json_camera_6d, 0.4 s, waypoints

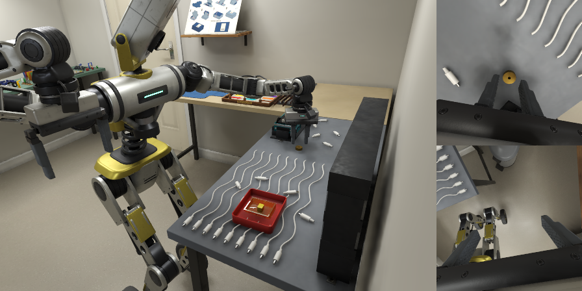R -272 25 553, 7 89 45, -63 39 -68, 110. L 304 -19 1049, 7 89 45, -99 1 14, 36. Base. Camera 510, -7 -89 -45
{"right": {"position": [-0.272, 0.025, 0.553], "rotation": [0.774, 0.238, -0.586, -0.629, 0.385, -0.675], "gripper": 0.110}, "left": {"position": [0.304, -0.019, 1.049], "rotation": [-0.118, 0.452, -0.884, -0.991, 0.007, 0.136], "gripper": 0.036}, "base": [0.000, 0.000, 0.000]}

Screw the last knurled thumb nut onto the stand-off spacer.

{"right": {"position": [-0.272, 0.025, 0.553], "rotation": [0.774, 0.238, -0.586, -0.629, 0.385, -0.675], "gripper": 0.110}, "left": {"position": [0.306, 0.001, 1.059], "rotation": [-0.121, 0.451, -0.884, -0.990, 0.006, 0.139], "gripper": 0.036}, "base": [0.000, 0.000, 0.000]}
